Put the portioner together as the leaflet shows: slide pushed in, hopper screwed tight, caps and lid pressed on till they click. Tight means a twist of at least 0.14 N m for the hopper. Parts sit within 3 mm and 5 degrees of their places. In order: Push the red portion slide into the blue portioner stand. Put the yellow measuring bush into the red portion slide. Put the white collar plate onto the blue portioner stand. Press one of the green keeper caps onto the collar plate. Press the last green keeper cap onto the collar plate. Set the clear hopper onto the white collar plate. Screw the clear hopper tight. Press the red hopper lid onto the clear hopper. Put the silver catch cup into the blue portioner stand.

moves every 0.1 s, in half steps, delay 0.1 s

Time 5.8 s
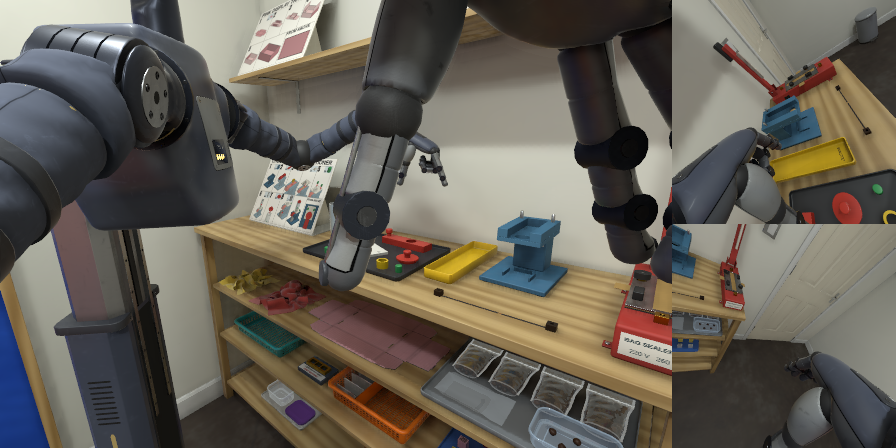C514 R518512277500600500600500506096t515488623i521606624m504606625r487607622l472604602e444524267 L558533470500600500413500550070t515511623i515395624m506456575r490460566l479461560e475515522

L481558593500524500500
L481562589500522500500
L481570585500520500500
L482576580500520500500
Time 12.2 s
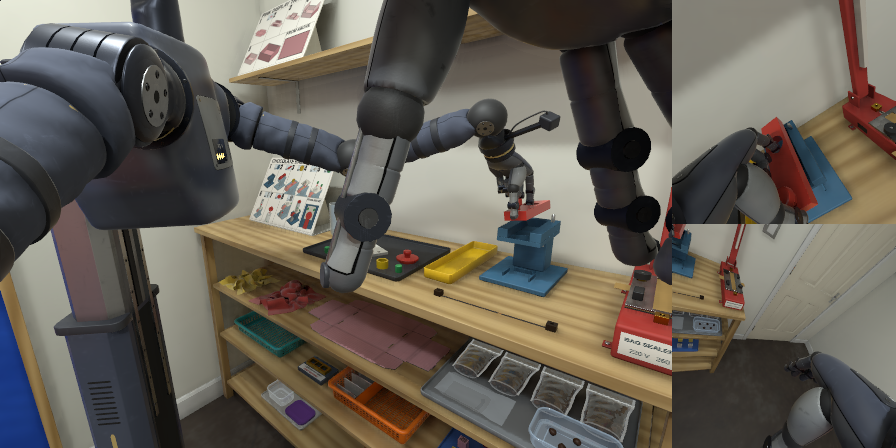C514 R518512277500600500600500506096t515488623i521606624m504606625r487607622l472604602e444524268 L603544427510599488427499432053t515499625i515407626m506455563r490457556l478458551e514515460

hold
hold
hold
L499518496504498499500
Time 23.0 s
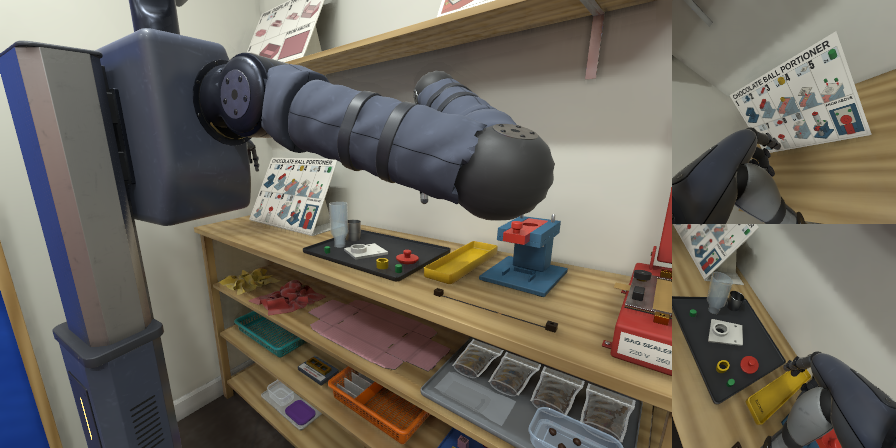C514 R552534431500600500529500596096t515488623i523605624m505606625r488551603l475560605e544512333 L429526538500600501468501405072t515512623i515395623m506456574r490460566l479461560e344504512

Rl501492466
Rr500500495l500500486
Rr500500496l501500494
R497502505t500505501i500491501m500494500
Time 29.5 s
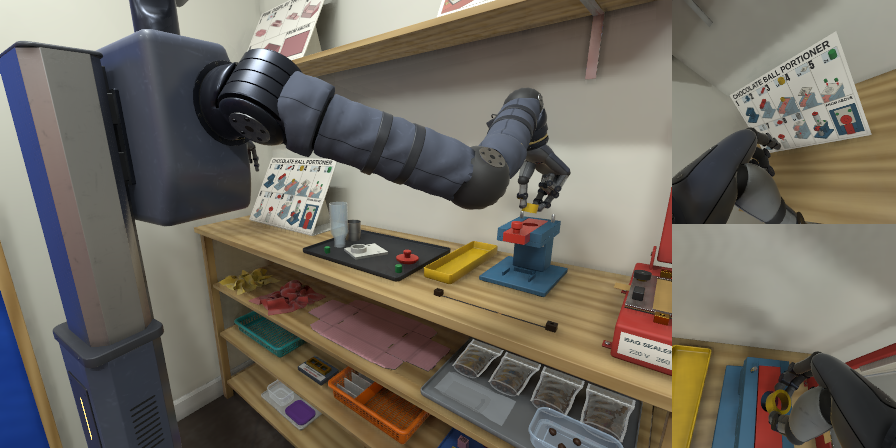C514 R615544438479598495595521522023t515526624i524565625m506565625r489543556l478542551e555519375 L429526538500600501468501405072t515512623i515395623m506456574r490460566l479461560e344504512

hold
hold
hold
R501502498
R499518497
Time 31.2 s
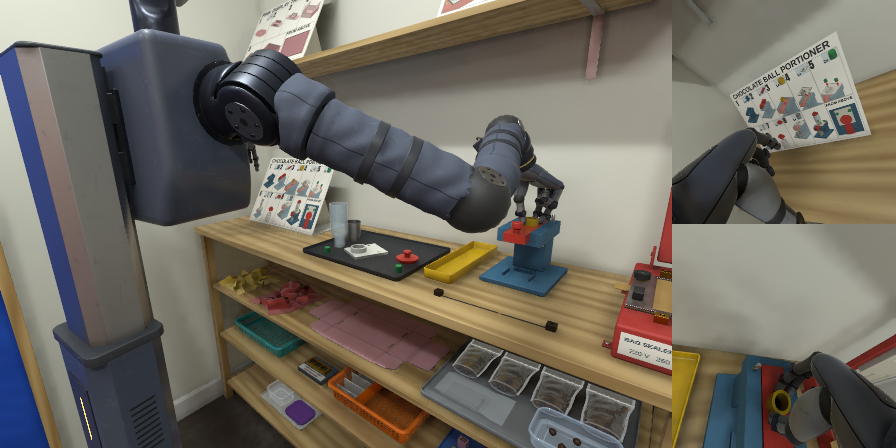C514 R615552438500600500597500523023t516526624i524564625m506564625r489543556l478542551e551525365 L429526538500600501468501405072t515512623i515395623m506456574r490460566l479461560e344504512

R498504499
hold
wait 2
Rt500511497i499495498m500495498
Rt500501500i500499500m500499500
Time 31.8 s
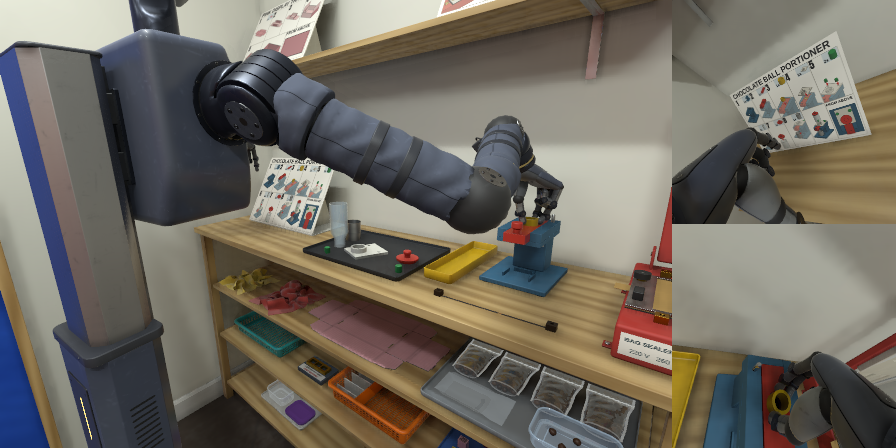C514 R615552438500600501597499523023t516526624i524564625m506564625r489543556l478542551e551525364 L429526538500600501468501405072t515512623i515395623m506456574r490460566l479461560e344504512

Rt500499500i500501500m500501500
Rt500497500i500502500m500502500
Rt500496500i500504500m500504500
Rt500493500i500509500m500509500r500499502l500499501
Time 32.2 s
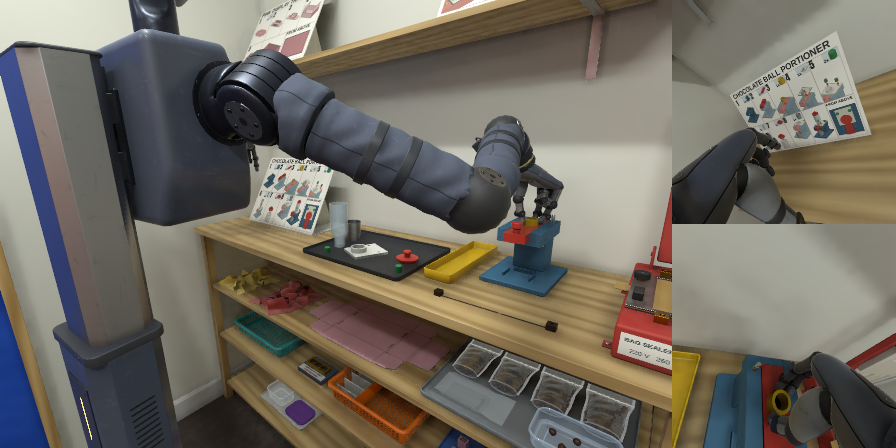C514 R615552438500600501597499523027t515524624i524566626m506566625r489543556l478542551e551525364 L429526538500600501468501405072t515512623i515395623m506456574r490460566l479461560e344504512

Rt500490500i499512500m500512500r500499504l501498503
Rt500490500i499511499m500511499l501497504
Rt500492500i499508499m500509500r500499506l501499505
Ri500502500
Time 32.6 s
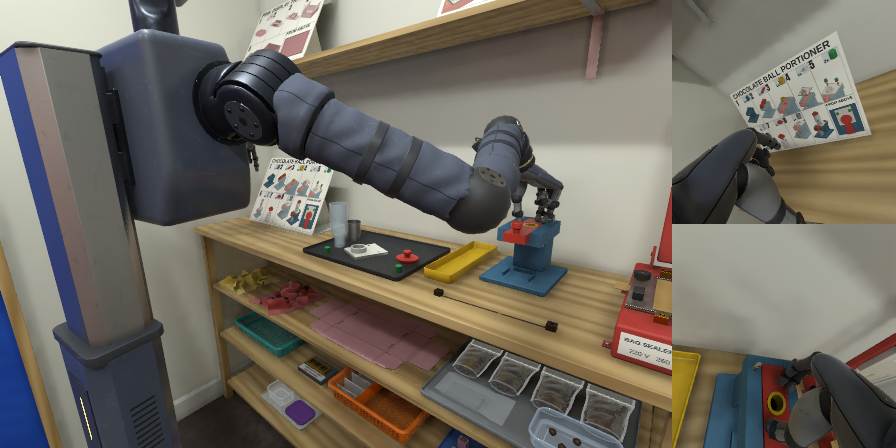C514 R615552438501600500597499523045t515516624i523577625m506576625r490541559l479540554e551525364 L429526538500600501468501405072t515512623i515395623m506456574r490460566l479461560e344504512

Ri501498501r500499505l501499503
Ri501496501r500500502l500500502
Rt499499500m500500501r500500502l500500502
Rt499501501i500499500m500500501
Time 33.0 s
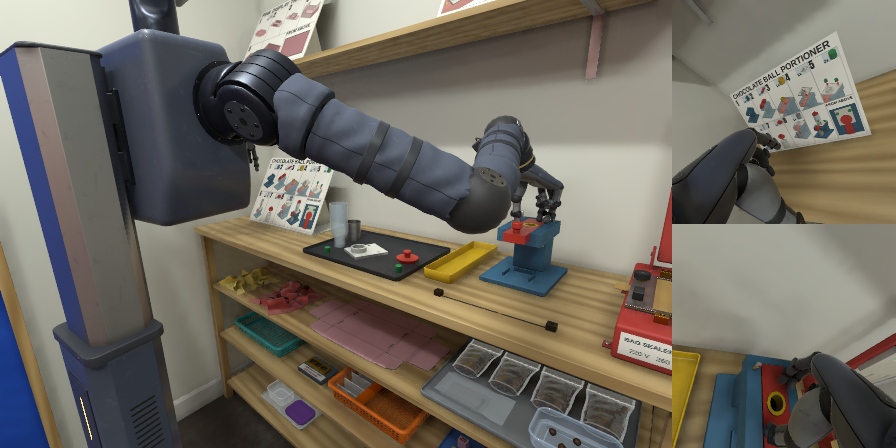C514 R615552438501600500597499523052t515512624i524578626m506580625r490540565l479539558e551525364 L429526538500600501468501405072t515512623i515395623m506456574r490460566l479461560e344504512

Rt500510500i499496499m500497500r501500500
Rt501518498i499493499m500493499r500500497l501500497
R500494500t501516498i499494499m500494499r500500498l501500498e504490497
R502474501t500503499i500502500m500501500r500500499l500500499
R486464508t499487501i501510501m500508501r500500502l500500502
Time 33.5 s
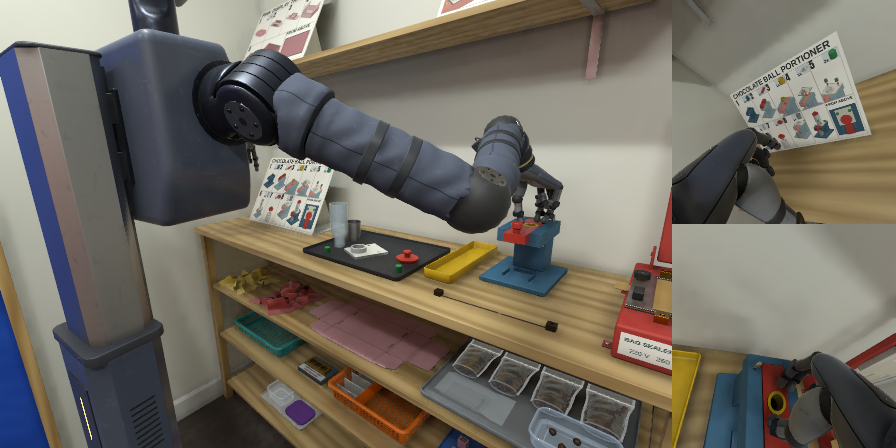C514 R615552438500600500597500523033t516526623i523572625m506575624r490540563l479539557e551524364 L429526538500600501468501405072t515512623i515395623m506456574r490460566l479461560e344504512

R456476522t499483502i501512501m500509501
R431492535500498500500t500488501r500500502
R415506543500496500500
R411514547500494500500
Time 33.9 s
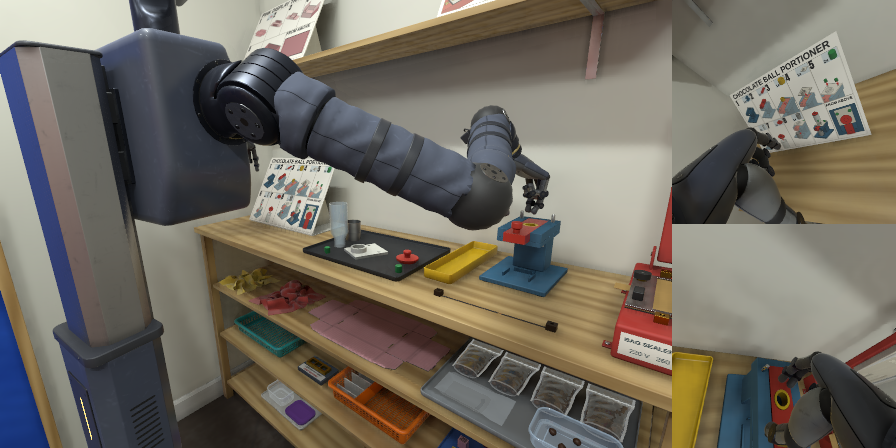C514 R607547442501600501597499523056t515512625i524583626m506583625r490540565l479539559e551524366 L429526538500600501468501405072t515512623i515395623m506456574r490460566l479461560e344504512

R410518549499494502500t500499500
R408520548499492502500
R408518548500492500500
R408520548500492500500
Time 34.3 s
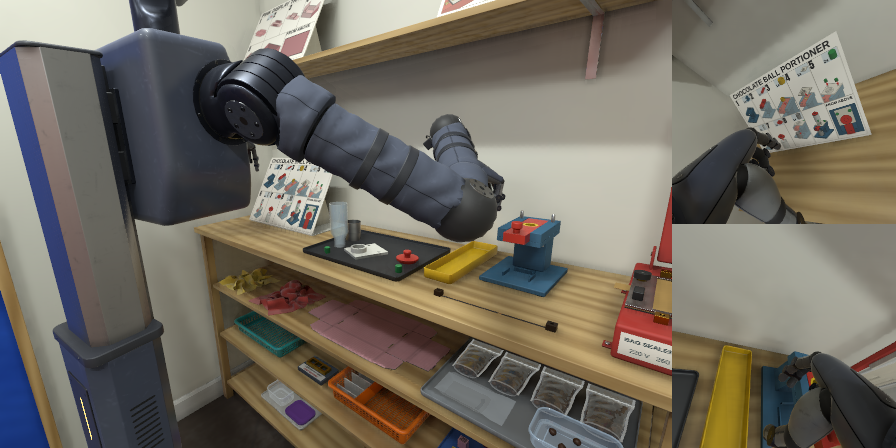C514 R587550452501600500596499528058t515510624i524584626m506584625r490540566l479539559e548530371 L429526538500600501468501405072t515512623i515395623m506456574r490460566l479461560e344504512

R408520548499492502500e486524538
R409520546499490502500
R411520547500490500500
R408524548500492500500
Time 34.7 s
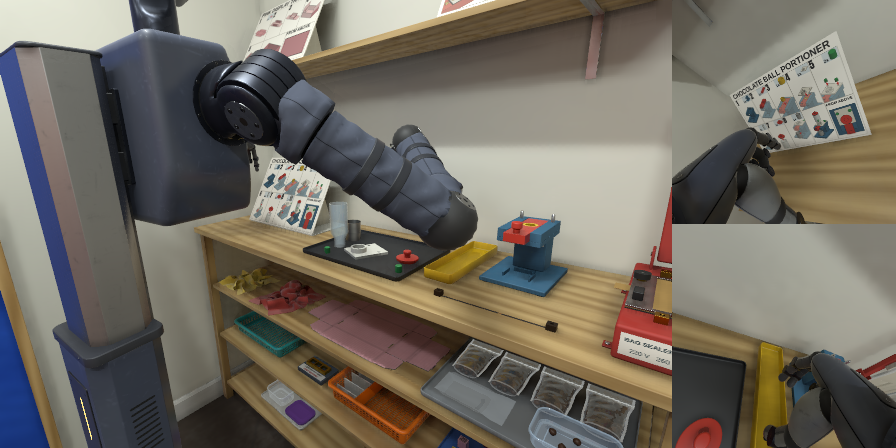C514 R567555463501600500594499534059t515510625i524584626m506584625r490540566l479539559e545536379 L429526538500600501468501405072t515512623i515395623m506456574r490460566l479461560e344504512

R408524548499492502500
R411524547499490502500
R411524547500492500500e470520547
R409524546502492501500e466518550
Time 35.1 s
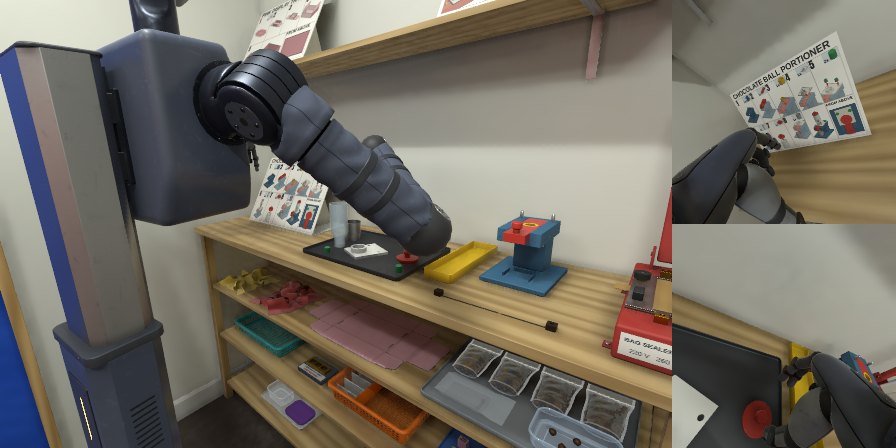C514 R547560473500600500592500540059t515510625i524584626m506584625r490540566l479539559e539542390 L429526538500600501468501405072t515512623i515395623m506456574r490460566l479461560e344504512

R411524547502492501500e463520551
R417526544500494500500
R427524538500494500500
R441520529
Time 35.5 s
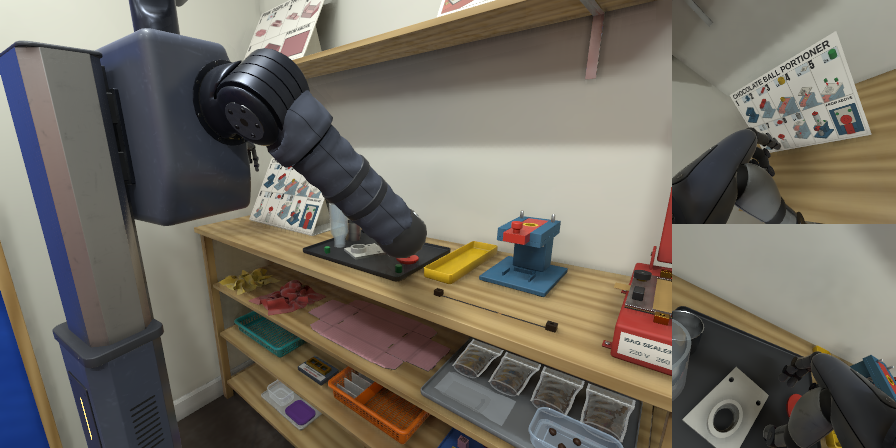C514 R528565483500600500589499545059t515510625i524584626m506584625r490540566l479539559e531546401 L429526538500600501468501405072t515512623i515395623m506456574r490460566l479461560e344504512

R455518521500498500500
R470512513500498500500
hold
hold
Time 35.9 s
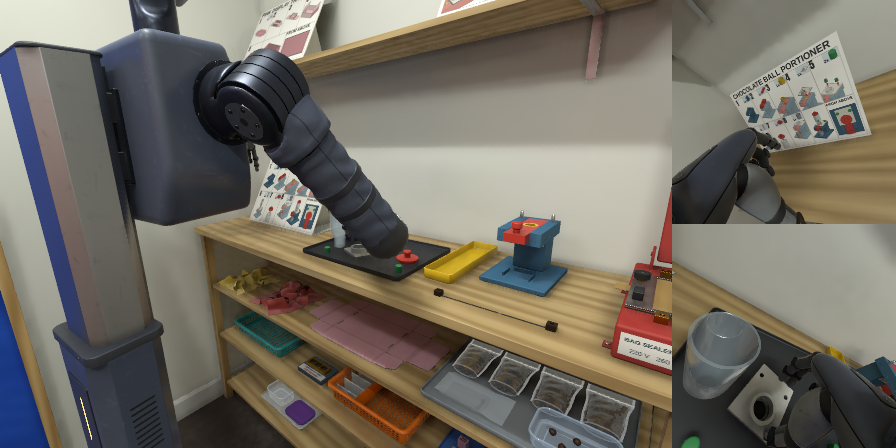C514 R518569489501600500588499547059t515510625i524584626m506584625r490540566l479539559e525549406 L429526538500600501468501405072t515512623i515395623m506456574r490460566l479461560e344504512

hold
hold
hold
R500518500499500502500
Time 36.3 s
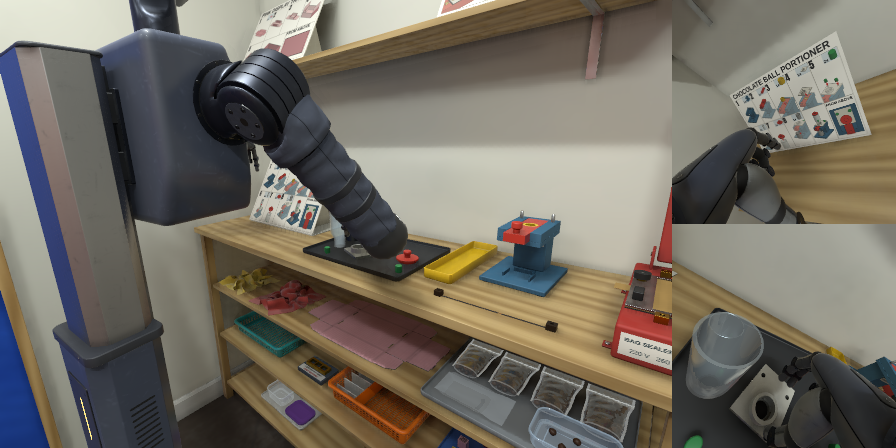C514 R518569489500600501588499547059t515510625i524584626m506584625r490540566l479539559e525549406 L429526538500600501468501405072t515512623i515395623m506456574r490460566l479461560e344504512

R500536500
R501544498
R501544498t500504500i500497500m500496500
R500538500t500505500i500496500m500495500e500506488
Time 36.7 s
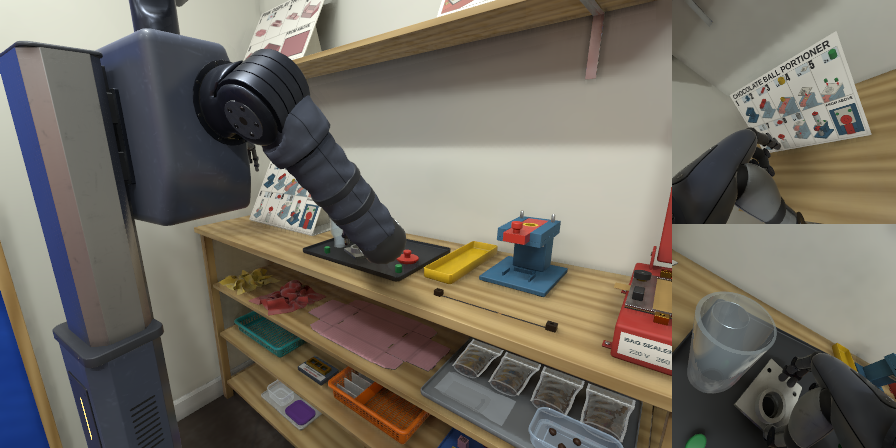C514 R518576489500600500588500547059t515510625i524584626m506584625r490540566l479539559e524551404 L429526538500600501468501405072t515512623i515395623m506456574r490460566l479461560e344504512

R500530500i500495500m500495500
R501516498t500504500i500495500m500495500
Rt500504500i500495500m500495500
Rt500504500i500494500m500495500
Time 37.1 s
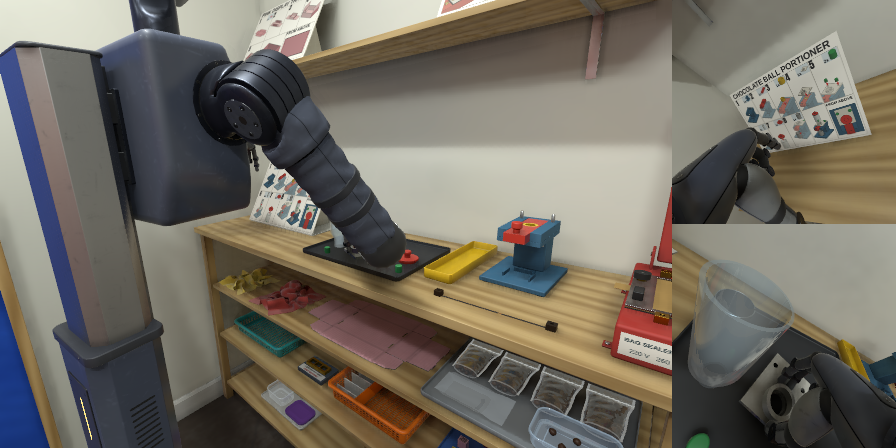C514 R518581489500600500588500547048t515515625i524578626m506577625r490540566l479539559e523552402 L429526538500600501468501405072t515512623i515395623m506456574r490460566l479461560e344504512

Rt500504500i500494500m500495500
Rt500499500i500494500m500499500
Rt500506499i499497499m500497499
Rt501518497i499492498m500493498r500500498l500500498
Rt502529493i498488497m500488496r500500497
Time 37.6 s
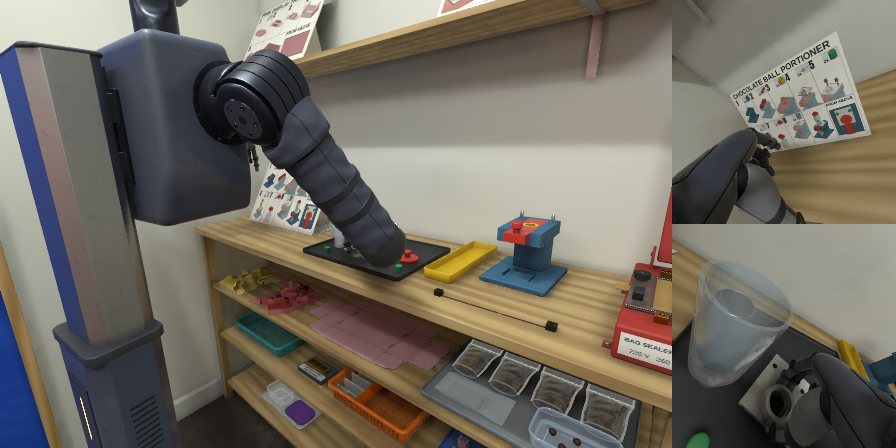C514 R518581488500600500588500547042t515516625i524574626m506573625r490540566l479539559e523552402 L429526538500600501468501405072t515512623i515395623m506456574r490460566l479461560e344504512

Rt503530492i499487497m500487496l501500497
Rt503530492i498485497m500486496r500500497
Rr500500497l501501498
R500492500l501501498
R500480500r500500497l500500498
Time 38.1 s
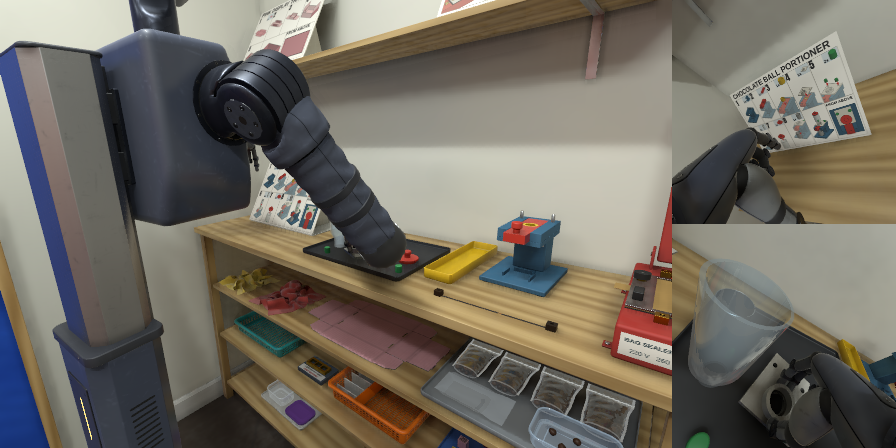C514 R518582488500600500588500547039t515519624i524574625m506573625r490540562l479539556e523552402 L429526538500600501468501405072t515512623i515395623m506456574r490460566l479461560e344504512

R504464500l500500498
R512452495
R526444485500498500500r500501497l500501498
R546442475500496500500
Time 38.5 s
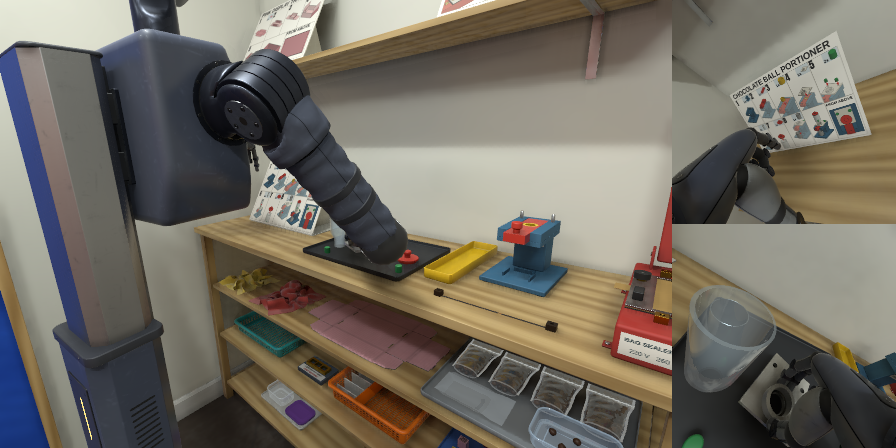C514 R519575488500600500588500547039t515519624i524574626m506573625r490540559l479540553e525550404 L429526538500600501468501405072t515512623i515395623m506456574r490460566l479461560e344504512

R563444468500494500500e549472469
R576446461500492500500e555466457
R582450458500490500500m499486495r499501499l500501499
R584456455499488502500
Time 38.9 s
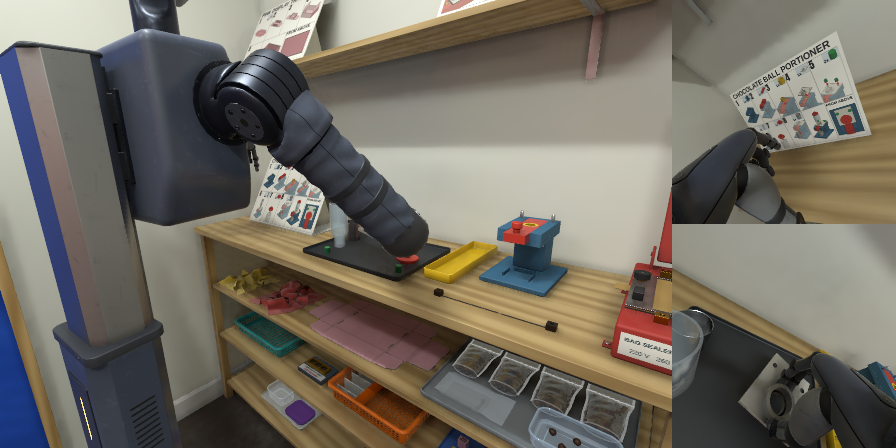C514 R532563481500600500586500551039t515519624i524574626m506573625r490541557l479541552e534545397 L429526538500600501468501405072t515512623i515395623m506456574r490460566l479461560e344504512

R586460456500488500500
R587464454500488500500
R588468455500488500500
R589470453500488500500
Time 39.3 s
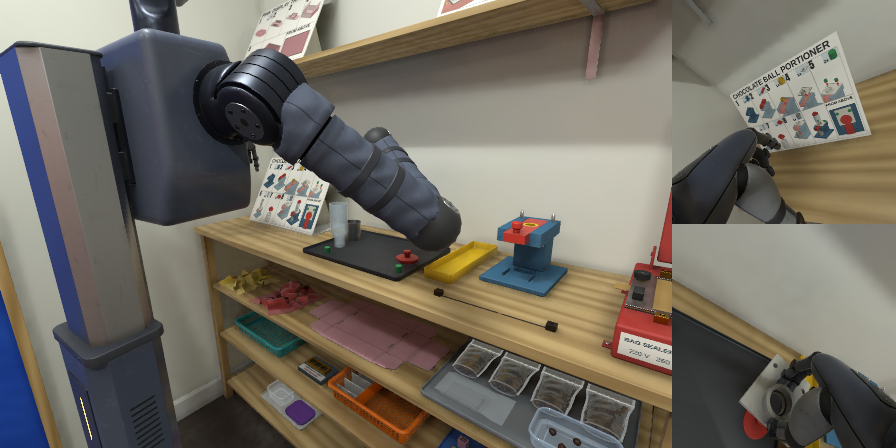C514 R550554472499600500581501558039t515519624i523574626m505573625r490542556l478542551e543538384 L429526538500600501468501405072t515512623i515395623m506456574r490460566l479461560e344504512

R589472453500488500500
R589472453501486498500
R591474454501486498500e521456441
R589476453500488500500
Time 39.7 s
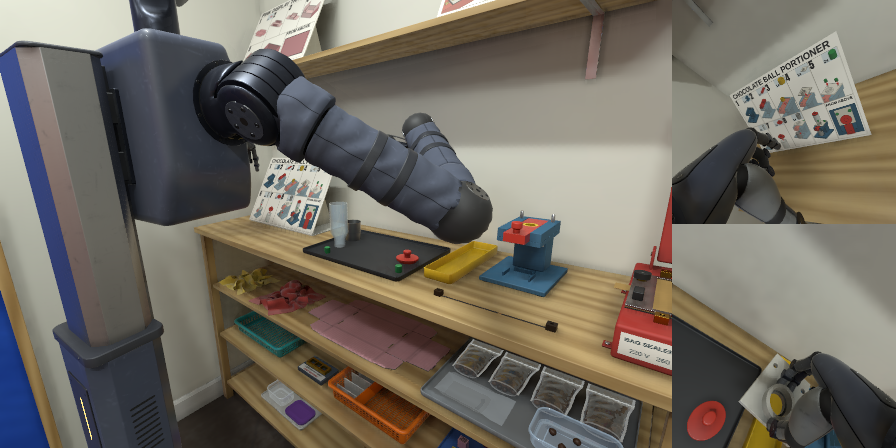C514 R569548461499600500575501566039t515519624i523574626m505573625r490542556l478542551e549530370 L429526538500600501468501405072t515512623i515395623m506456574r490460566l479461560e344504512

R590478451500488500500
R592482452500488500500
R592484452500488500500
R591486454503490499500
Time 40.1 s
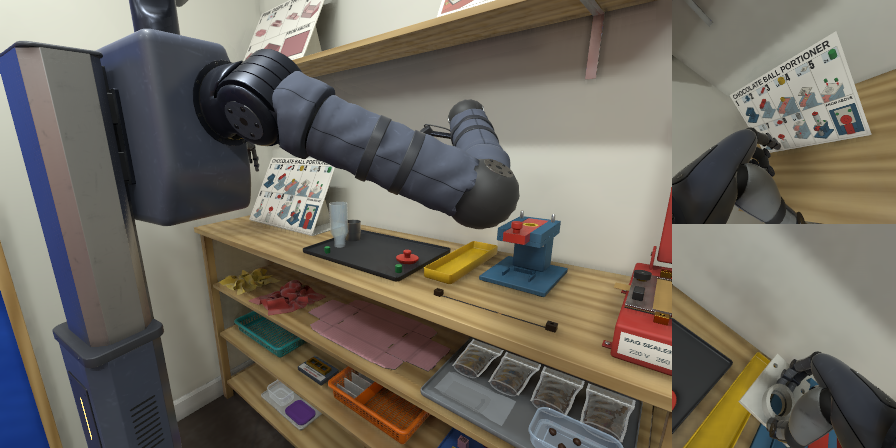C514 R589543451499600499568501573039t515519624i523574626m505573625r490542556l478542551e552522361 L429526538500600501468501405072t515512623i515395623m506456574r490460566l479461560e344504512

R586490456501492498500
R574494461500492500500
R560498469500494500500
R546504475501496498500
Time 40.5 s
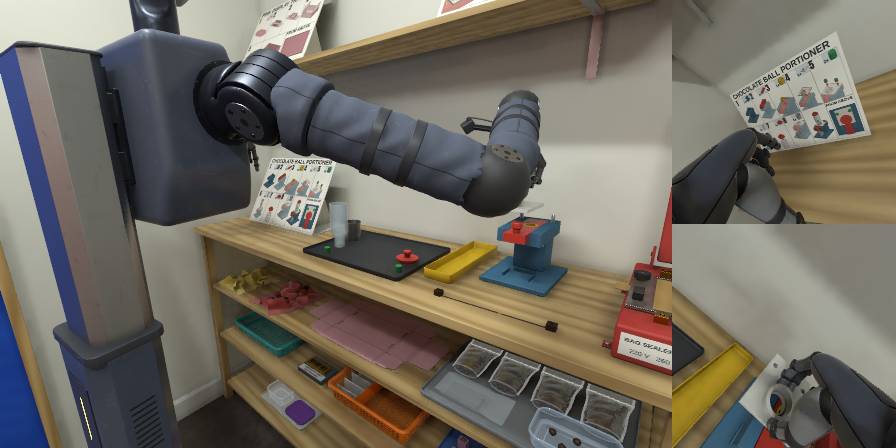C514 R608541441499600500563501578039t515519624i523574626m505573625r490542556l478542551e553517358 L429526538500600501468501405072t515512623i515395623m506456574r490460566l479461560e344504512

R529504484
R513502493
hold
hold
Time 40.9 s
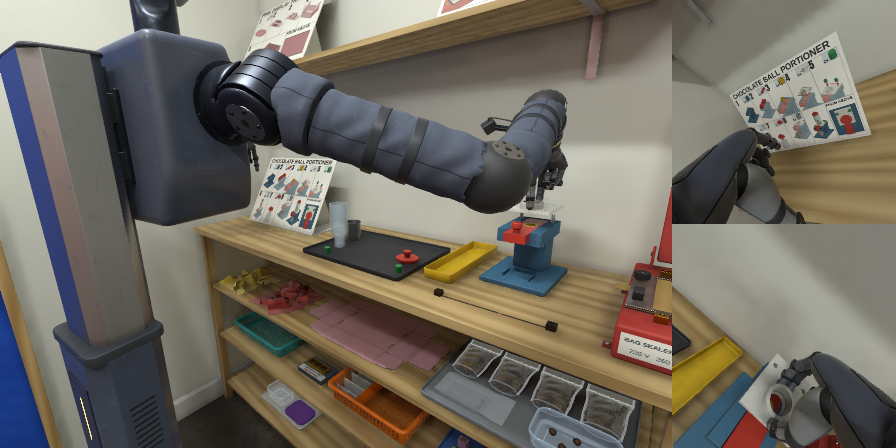C514 R615542438499600500561500579039t515519624i523574626m505573625r490542556l478542551e554516359 L429526538500600501468501405072t515512623i515395623m506456574r490460566l479461560e344504512

hold
hold
hold
R499508497
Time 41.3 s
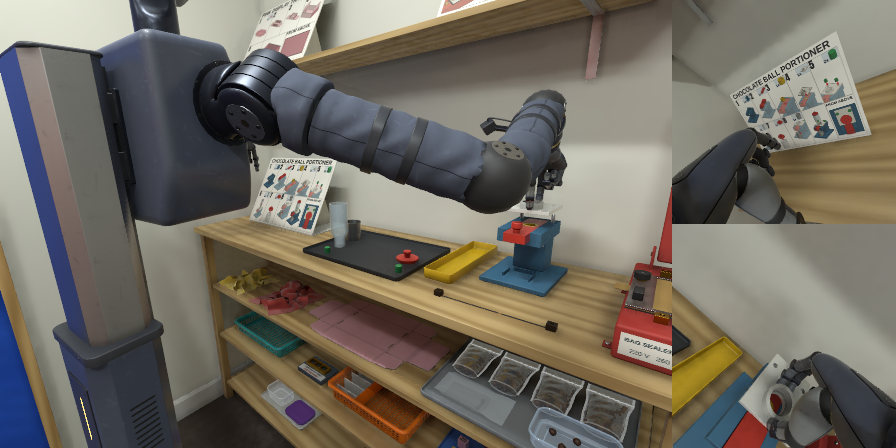C514 R615542438499600500561500579039t515519624i523574626m505573625r490542556l478542551e554516359 L429526538500600501468501405072t515512623i515395623m506456574r490460566l479461560e344504512

R500516496502500501500
R501518498
R500516500
R499518502
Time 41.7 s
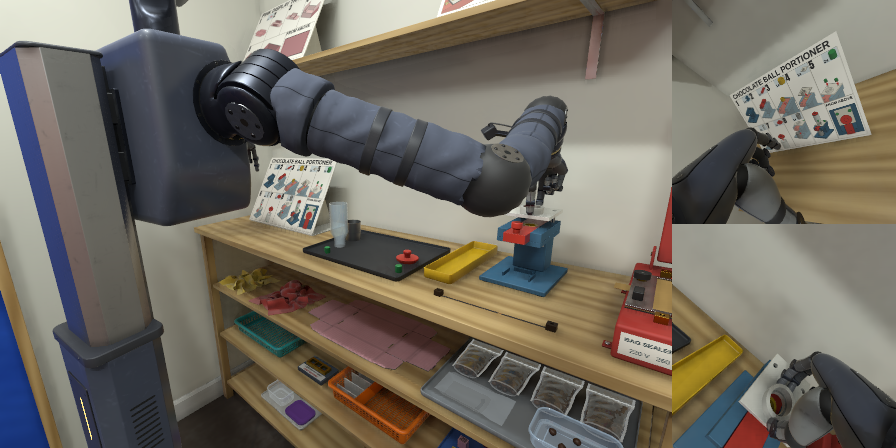C514 R615545437499600501561500579039t515519624i523574626m505573625r490542556l478542551e553517358 L429526538500600501468501405072t515512623i515395623m506456574r490460566l479461560e344504512

R500520500
R498518499
R498514499
R500508500
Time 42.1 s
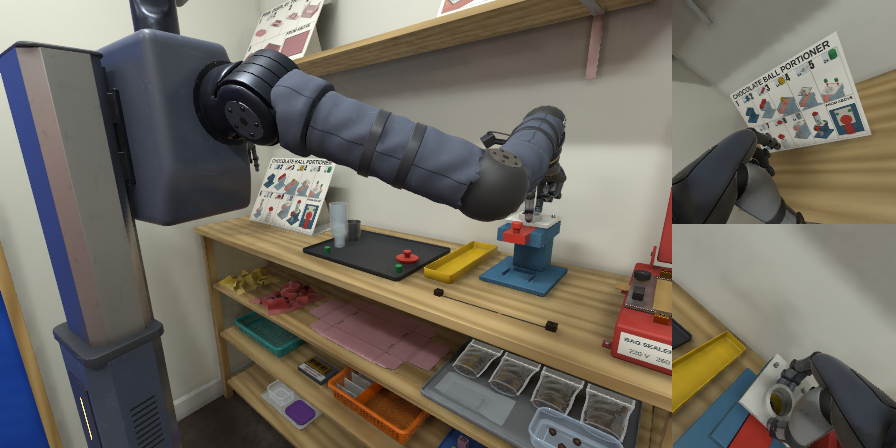C514 R615549438499600501561500579039t515519624i523574626m505573625r490542556l478542551e552519358 L429526538500600501468501405072t515512623i515395623m506456574r490460566l479461560e344504512

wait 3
Rt501524494i499487497m500489497r500501500
Rt500509499i500495499m500496499
Rt500499500i500501500m500501500r500499500
Rt500498500i500502500m500502500r500499500
Rt500497500i500503500m500503500
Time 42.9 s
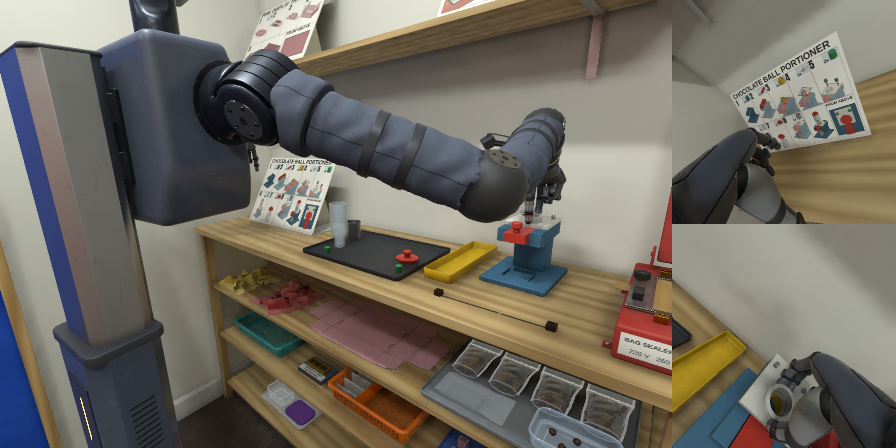C514 R615550438499600501561500579042t515517625i524575626m505574625r490542556l478542551e552519358 L429526538500600501468501405072t515512623i515395623m506456574r490460566l479461560e344504512

Rt500496500i500504500m500504500
Rt500494500i500507500m500508500r500499502l501498502
Rt500496500i500507500m501509500r500499506l500498505
Ri500504500m501508500r500499505l500499504
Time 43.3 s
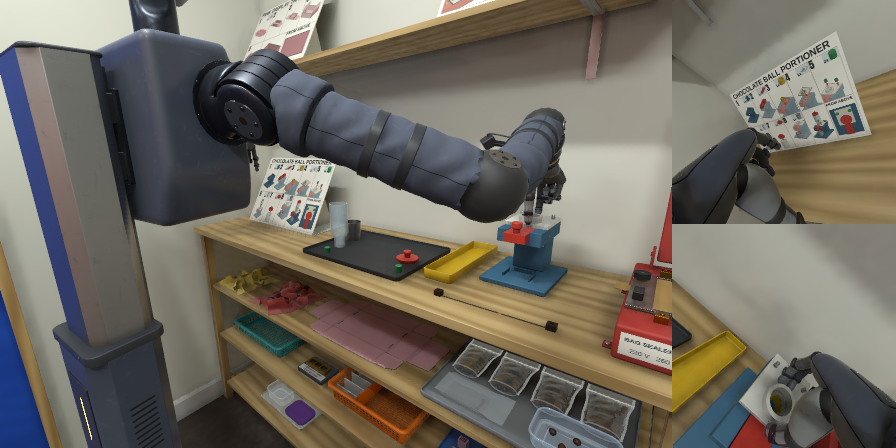C514 R615550438499600501561500579050t515513624i524579626m505578625r490541557l478541551e552519357 L429526538500600501468501405072t515512623i515395623m506456574r490460566l479461560e344504512

Rm501505500l500499503
Ri500499500m501503500r500500502l500500502
Rr500500502
Rm501501501r500500502l501500502
Rm500500501r500500502l501500502
Rt500501500m500499501r500500502
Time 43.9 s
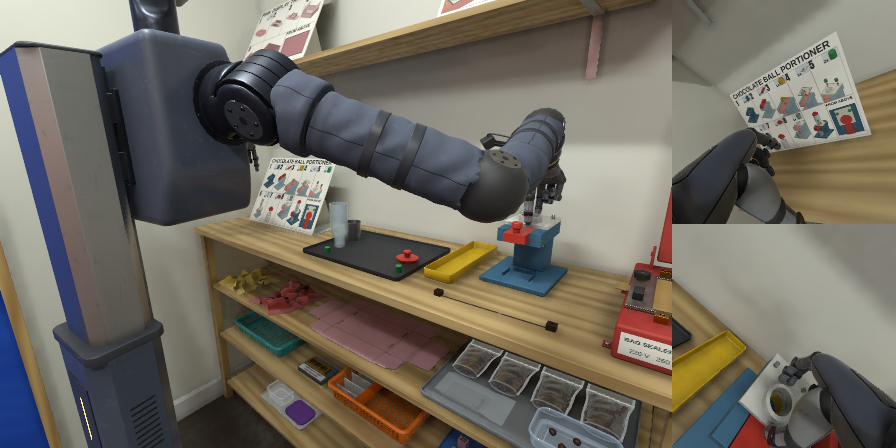C514 R615550438499600501561500579058t515511624i524582626m507586625r490540563l478540557e552519357 L429526538500600501468501405072t515512623i515395623m506456574r490460566l479461560e344504512

Rm500498500r500500502l500500502
R500500500t500502500i500498500
R498484499t500510500i500489500m500489500r500500501
R496464500t500511500i500489500m499488500
R469460506500498500500t500510500i500495500m499488500
R435474510t500503500i500496500m500494500
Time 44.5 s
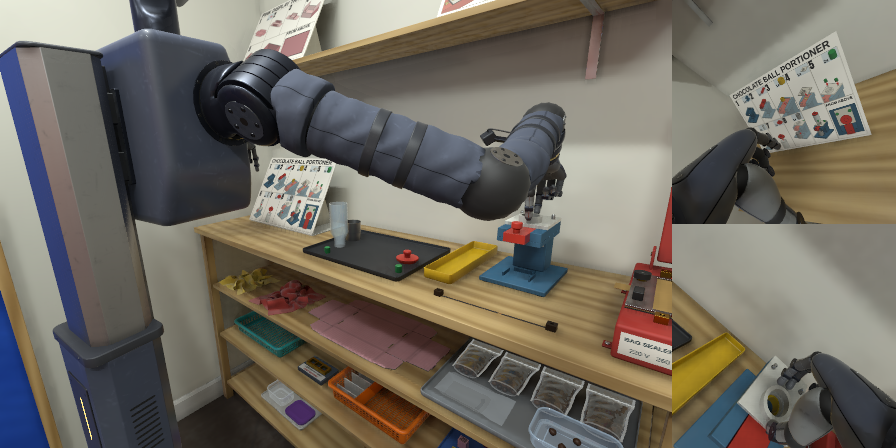C514 R614548438499600501561500579047t515516625i524576626m507579626r490540566l478539560e553518357 L429526538500600501468501405072t515512623i515395623m506456574r490460566l479461560e344504512

R410490515500498500500m500499500
R397502517500498500500t501507499i499493499m500497499r500500499l501500499
R392512519499496502500t500501500i500499500m500499500r500500501l501500500
R393518517499494502500i500501500
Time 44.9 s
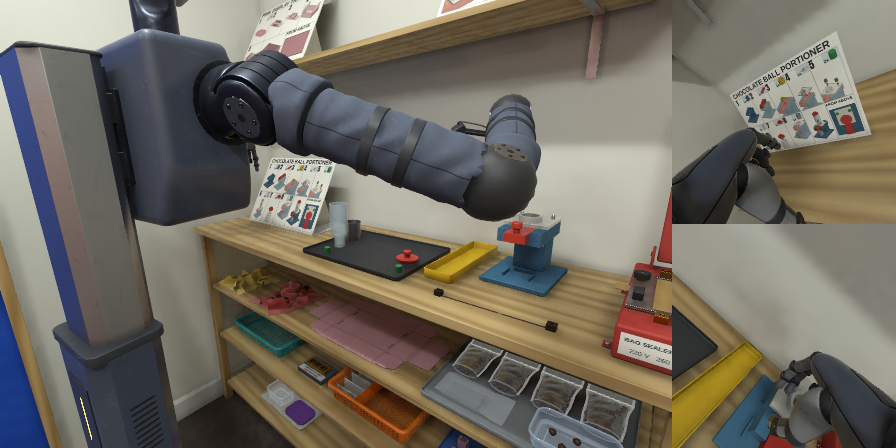C514 R597543441500600501560499580033t515523624i524570626m506571625r490540566l479539560e551517351 L429526538500600501468501405072t515512623i515395623m506456574r490460566l479461560e344504512

R393524517m500501500r500500501
R395528518500496500500t500499500
R396534519500494500500
R397540517
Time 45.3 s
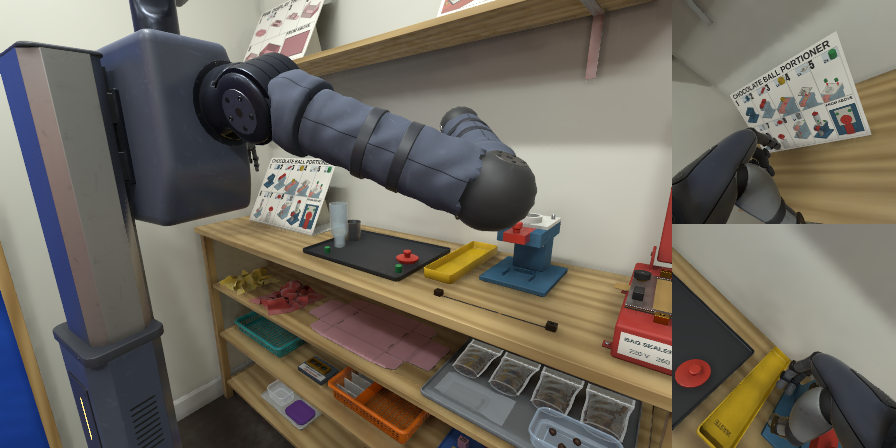C514 R574548445500600501557500582032t515523625i524570626m506570625r490540567l479539560e548520347 L429526538500600501468501405072t515512623i515395623m506456574r490460566l479461560e344504512

R403548515497496501500
R407552516499496502500
R420556513500496500500
R435556510500496500500
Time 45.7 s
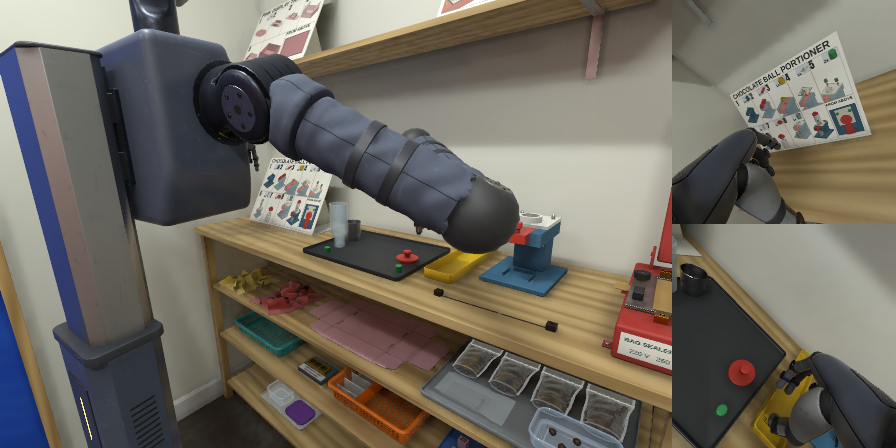C514 R552558448500600500555500584032t515523624i524570626m506571625r490540567l479539560e545528349 L429526538500600501468501405072t515512623i515395623m506456574r490460566l479461560e344504512

R452552508
R469542506500498500500
R485526503
hold
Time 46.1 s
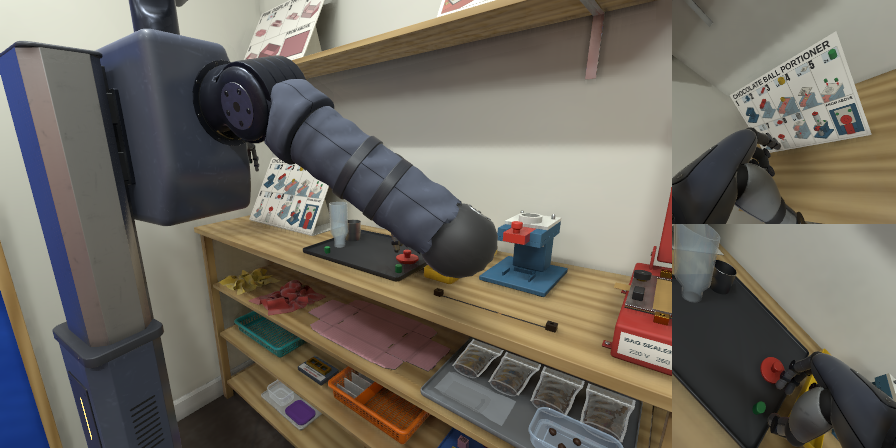C514 R542568450500600500553500585032t515523624i524570626m506571625r490540567l479539560e540535350 L429526538500600501468501405072t515512623i515395623m506456574r490460566l479461560e344504512

hold
hold
hold
R500500500
R500510500
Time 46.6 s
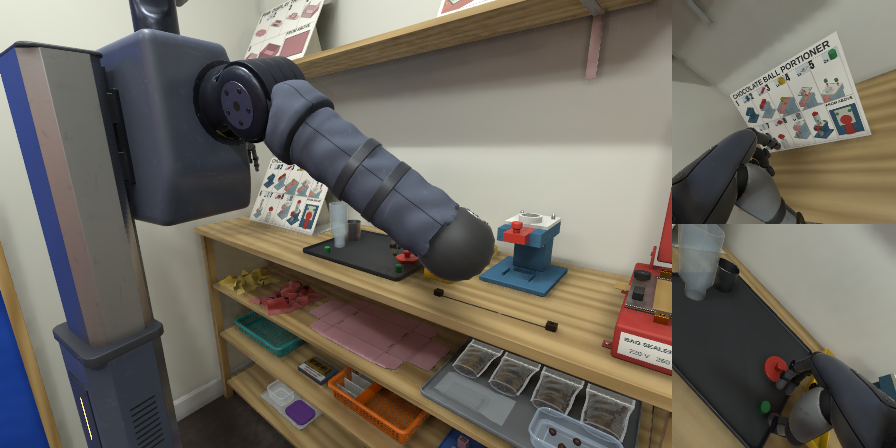C514 R541570450500600500553500585032t515523624i524570626m506571625r490540567l479539560e540536350 L429526538500600501468501405072t515512623i515395623m506456574r490460566l479461560e344504512

R500528500
R500540500
R500542500
R500540500t500505500i500494500m500496500
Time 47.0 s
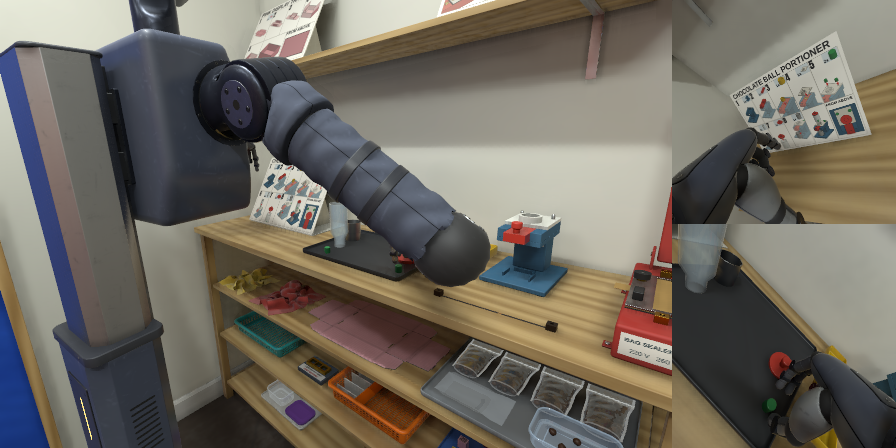C514 R541577450500600500553500585032t515523624i524571626m506571625r490540567l479539560e538538350 L429526538500600501468501405072t515512623i515395623m506456574r490460566l479461560e344504512

R500536500
R500524500t500505500i500494500m500496500
R500510500t500505500i500494500m500496500
Rt500504500i500494500m500496500
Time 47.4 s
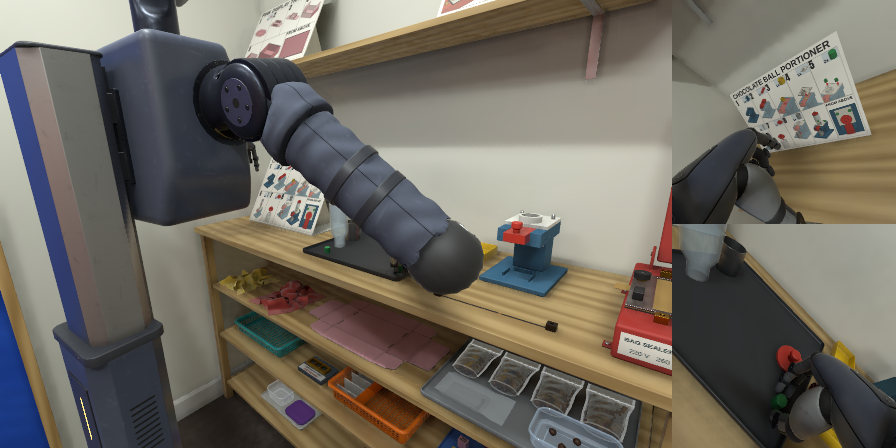C514 R541583450500600500553500585022t515528624i524564626m506567625r490540567l479539560e536540349 L429526538500600501468501405072t515512623i515395623m506456574r490460566l479461560e344504512

Rt500504500i500494500m500496500
Rt500504500i500494500m500495500
Rt500505500i500494500m500496500
Rt500500499i500499499m500495500
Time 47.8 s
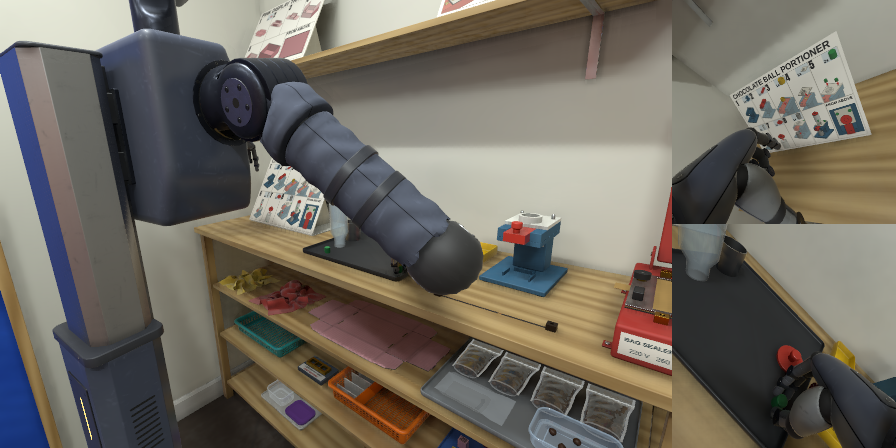C514 R541583450500600500553500585013t515532625i524558626m506561625r490540567l479539560e536540349 L429526538500600501468501405072t515512623i515395623m506456574r490460566l479461560e344504512

Rt500499499m500495500
Rt501506498i499495498m500499499r500500499
Rt501514497i499492498m500498498r500500497l500500498
hold
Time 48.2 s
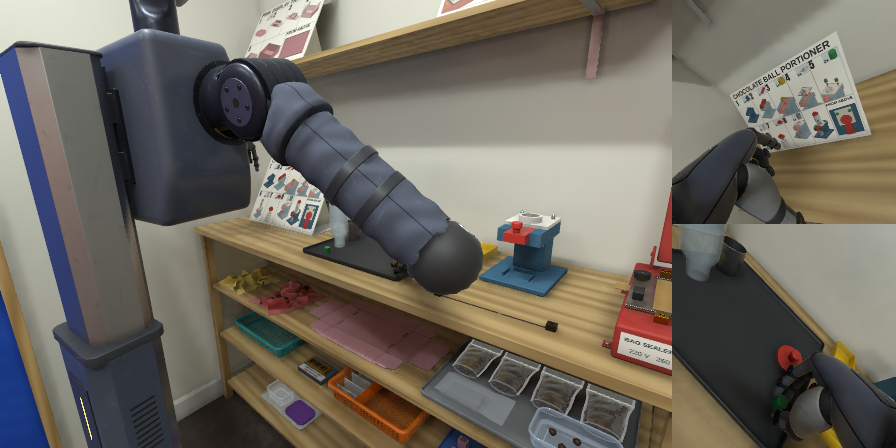C514 R541583450500600500553500585011t515532624i524557625m506559625r490540566l479539560e536540349 L429526538500600501468501405072t515512623i515395623m506456574r490460566l479461560e344504512

R500496500t501513497i498492498m500496498r500500497l500500497
R500484500t502513497m500494498r500500497
R502468501t503512496i498491497r500500497l501500497
R507454499500502500500r500500497
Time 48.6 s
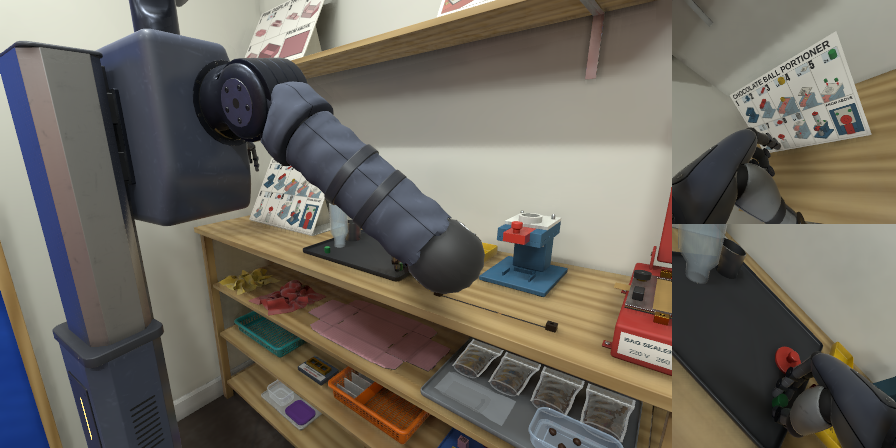C514 R541581450500600500553500585009t514534625i524556626m507560625r490540562l479539556e536539349 L429526538500600501468501405072t515512623i515395623m506456574r490460566l479461560e344504512

R516446500498504499500t503513496r500500497l501501498
R538436502500510500500l500500498e527472513
R560432503500516500500t503513496r500501497l500500498
R579434502500524500500
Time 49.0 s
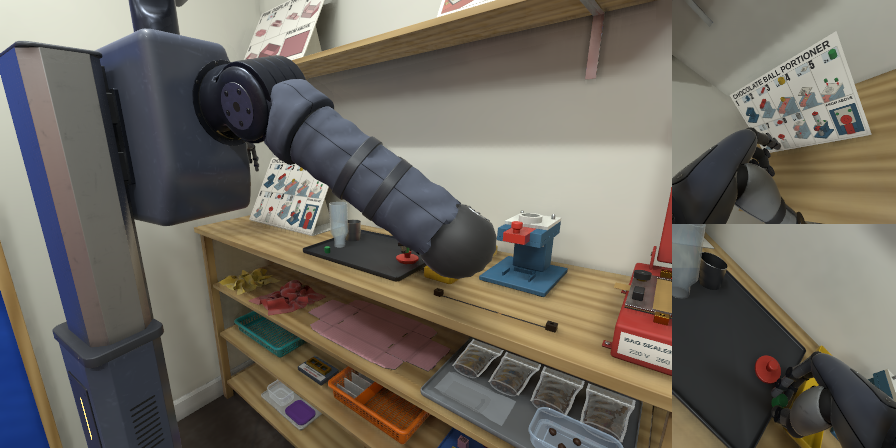C514 R547568451500600500558500582008t514534624i525555626m507559625r490540559l479540554e540535351 L429526538500600501468501405072t515512623i515395623m506456574r490460566l479461560e344504512

R588438502500528500500l500501498
R594444503500530500500
R597450502500532500500t504513496r499501499
R598456503500534500500
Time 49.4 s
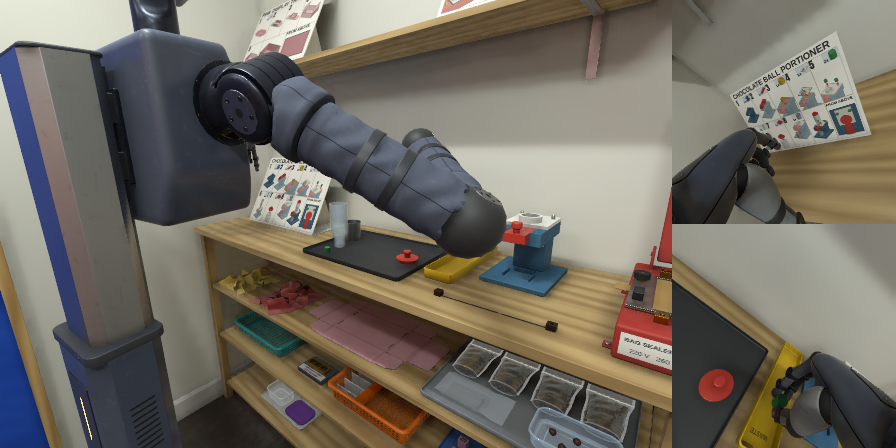C514 R566555451500600500573500568008t514534624i525555626m507559625r490541557l479540552e545531356 L429526538500600501468501405072t515512623i515395623m506456574r490460566l479461560e344504512

R601460503498534499500r500501499l500501499
R603464504498534499500t503514496i497492497m499495497r500502499
R605468505500534500500t503516495i497491497m499494497
R605472505501532498500t503518494i497490496
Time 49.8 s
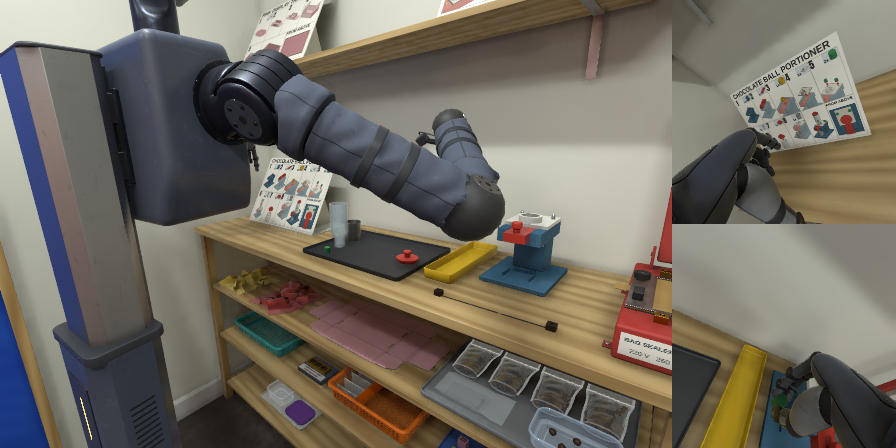C514 R588547452499600500588501547008t515534624i525556626m506559625r490542556l478541551e549528365 L429526538500600501468501405072t515512623i515395623m506456574r490460566l479461560e344504512

R604476502499530497500m500493497
R594484503499524497500i497489496
R582492504499518497500
R565500501499514497500
